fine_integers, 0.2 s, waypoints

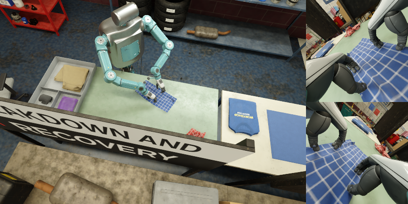R 575 -69 24, -1 7 -100, 89 45 3, 44, tips 15 18 124, 21 76 125, 4 77 125. L 536 62 25, 5 -7 -100, -99 -13 -4, 44, tips 15 -17 124, 21 -76 125, 4 -77 125. Base. Camera 1206 -635 1585, -34 32 -89, 61 79 5
57515,-6925,2368,-16218,-26370,-923,4381,1491,1762,12440,2107,7637,12549,431,7650,12530,53641,6219,2510,23396,-20625,1233,4408,1500,-1732,12417,2140,-7609,12516,425,-7672,12498,0,0,0

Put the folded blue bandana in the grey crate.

57529,-6924,1668,-16249,-26430,-1007,4411,1502,1739,12440,2103,7618,12544,435,7657,12526,53651,6120,1610,23395,-20622,1229,4437,1514,-1705,12418,2136,-7615,12513,429,-7679,12494,-1,14,0
